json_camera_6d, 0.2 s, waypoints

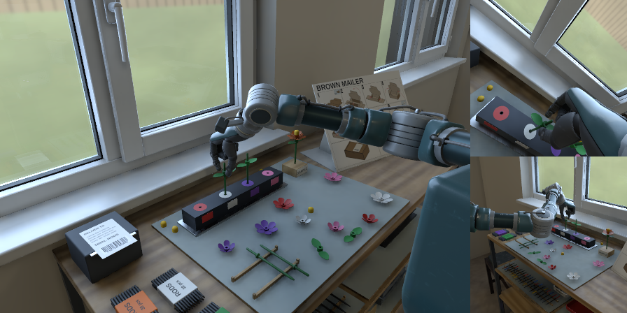R -30 32 875, -3 89 45, -70 -34 63, 10, tips 15 29 125, 15 65 125, 6 43 72, -9 40 65, -22 40 58. Base. Camera 1329, -3 -91 -42
{"arm": {"position": [-0.030, 0.032, 0.875], "rotation": [-0.718, 0.297, -0.629, -0.695, -0.341, 0.633], "gripper": 0.010, "thumb": [0.015, 0.029, 0.125], "index": [0.015, 0.065, 0.125], "middle": [0.006, 0.043, 0.072], "ring": [-0.009, 0.040, 0.065], "little": [-0.022, 0.040, 0.058]}, "base": [0.000, 0.000, 0.000]}

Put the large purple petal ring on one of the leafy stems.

{"arm": {"position": [-0.021, -0.001, 0.849], "rotation": [-0.721, 0.296, -0.627, -0.693, -0.340, 0.636], "gripper": 0.023, "thumb": [0.015, 0.018, 0.125], "index": [0.015, 0.076, 0.125], "middle": [0.006, 0.043, 0.073], "ring": [-0.009, 0.040, 0.066], "little": [-0.022, 0.039, 0.059]}, "base": [-0.001, -0.001, 0.000]}
